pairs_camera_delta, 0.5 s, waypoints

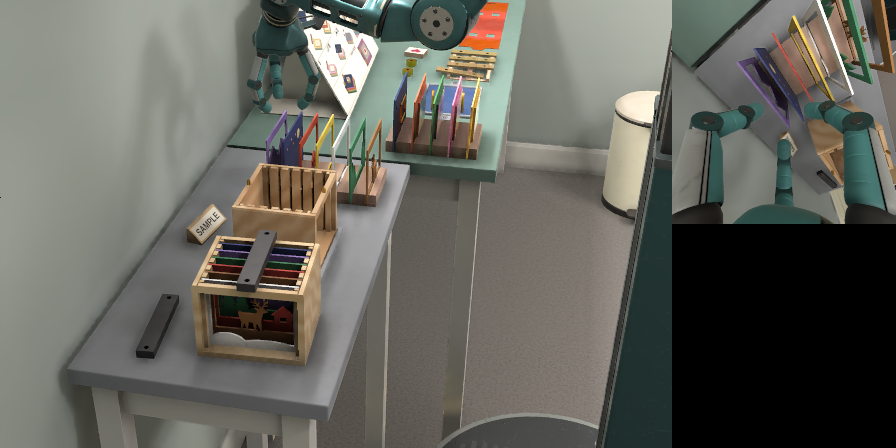R -95 -220 1742, 1 87 49, 25 48 -84, 55, tips 0 -36 153, 31 18 152, -31 18 152. Base. Camera 1673, 0 -86 -51

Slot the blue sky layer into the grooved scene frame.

position x=+5 y=-8 z=+13 rotation rx=+0.9 ry=-3.2 rz=-1.1 grip=+1 thumb thumb_x=+0 thumb_y=+0 thumb_z=-1 index index_x=+0 index_y=+0 index_z=+0 middle middle_x=-1 middle_y=+0 middle_z=+0
